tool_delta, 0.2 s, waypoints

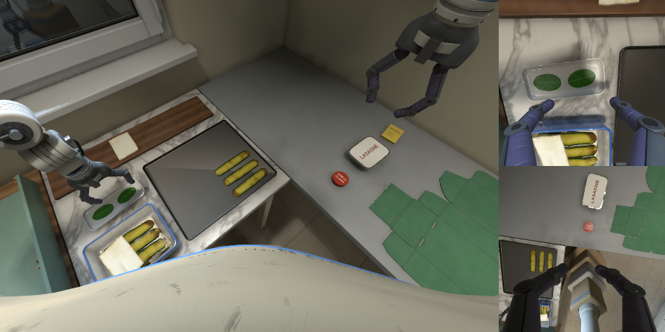R 270 273 297, 0 100 0, 73 0 -69, 41, tips 0 -29 146, 0 28 147. L -419 568 235, -4 100 4, 76 1 64, 86, tips 0 52 146, 0 -51 146. Base. Head 0 60. Camera 662, 0 87 50, 100 0 0

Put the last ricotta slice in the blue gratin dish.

R500500500500500500501t500500500i500500500 L548520505500509500501t500500500i500500500 B500500500 E500499
